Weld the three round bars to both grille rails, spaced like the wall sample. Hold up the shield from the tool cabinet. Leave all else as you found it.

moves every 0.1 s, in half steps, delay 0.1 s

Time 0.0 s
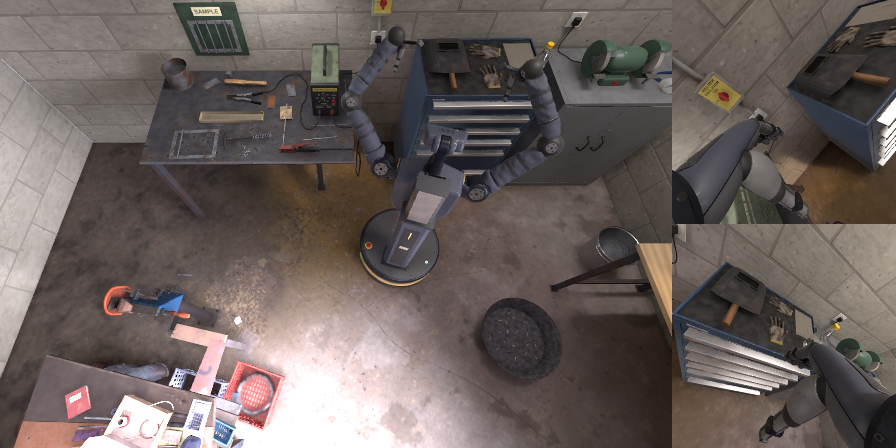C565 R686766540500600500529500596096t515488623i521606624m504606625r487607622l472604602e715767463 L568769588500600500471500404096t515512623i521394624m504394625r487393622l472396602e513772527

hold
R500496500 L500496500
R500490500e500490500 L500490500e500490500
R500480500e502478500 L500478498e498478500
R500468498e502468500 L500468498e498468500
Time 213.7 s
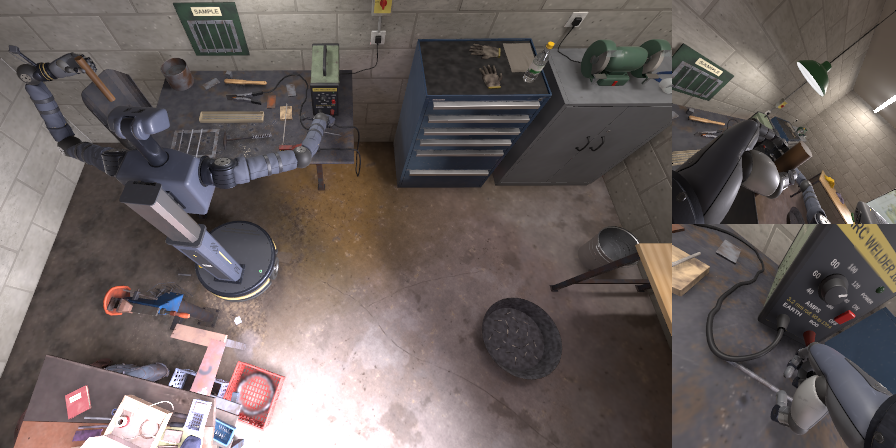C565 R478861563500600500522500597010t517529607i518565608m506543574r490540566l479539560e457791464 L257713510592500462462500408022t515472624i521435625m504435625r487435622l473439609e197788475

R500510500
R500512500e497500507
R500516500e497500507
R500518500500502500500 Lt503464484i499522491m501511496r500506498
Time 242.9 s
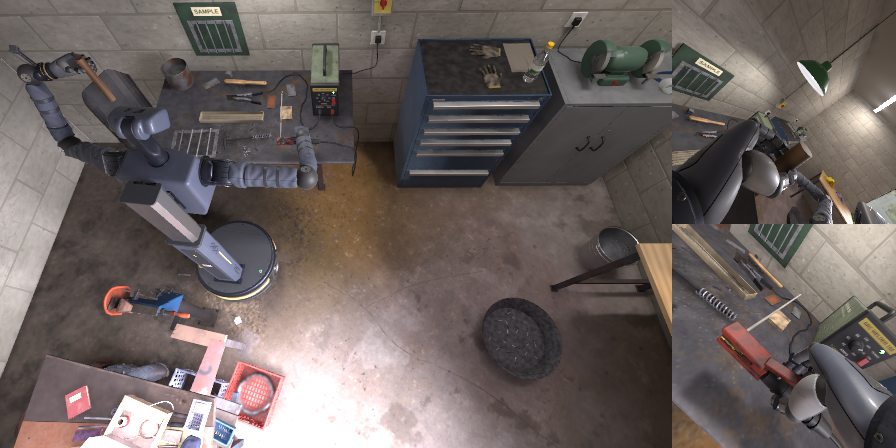C565 R445846530497599512478488597023t515527624i521566626m504564625r487561622l473561609e466775427 L257713510592500462462500408022t515472624i521435625m504435625r487436622l473439609e197788475

R486480504500490498500 L525506502498508498500
R471464509498482498500 L543514505495516497500
R455450513495476497500 L558518507495522497500
R446442516495470497500 L564522508495524495500
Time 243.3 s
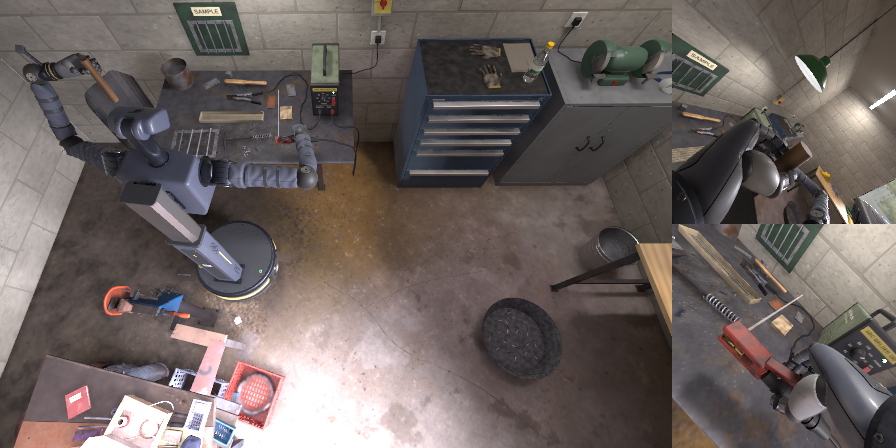C565 R442843531497599511471489595023t516527624i521566626m504564625r488560622l473561609e466776428 L262714510590499456456499410022t515472624i521435625m504435625r487436622l473439609e199789478

R440436519495466497500 L566522506495524495500
R438434520493464495500 L567522502495524495500t503463484m500511495r501506498
R438434520493464495500t499524492i499484495 L567522500493526495500
R438436520493466493500 L566524496493526495500
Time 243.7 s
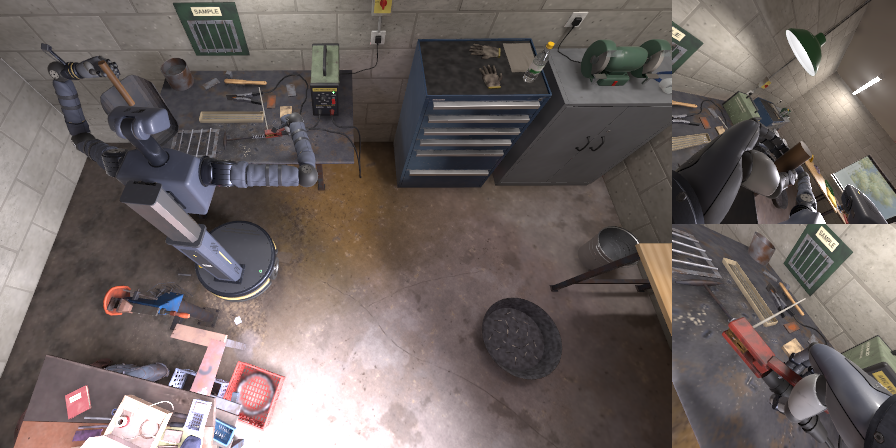C565 R430830535498600506449494586023t517527624i521566626m504563625r488559622l473561609e465784436 L276719511580494440440498420022t515472624i521435625m504435625r487436622l473439609e205794487

R438438520493466491500 L566524494493526495500
R438442518493466491500 L565524490493528495500
R436446518493466491500 L565524486495528495500
R436448518492466489500e465498590 L564524480495528495500
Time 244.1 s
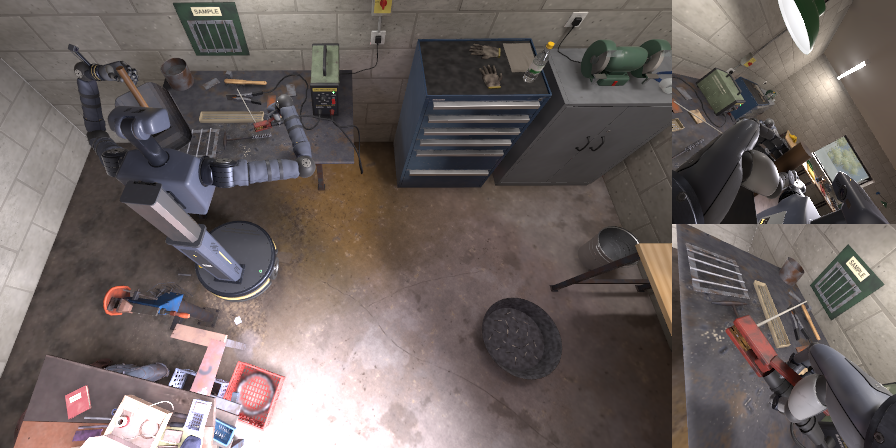C565 R417817539503600500429503570023t517527624i520567626m504563625r488559622l473561609e461791454 L290724510566488425425497434022t515472624i521436625m504435625r487436622l473439609e215800497

R438450518494468487500e461488589 L563524476493528497500
R438454518494468485500e457486586 L560524472493528495500
R438458518491468483500t497524492e452478584 L560522466493530495500
R438458518491470483500e448474581 L557522465493530495500
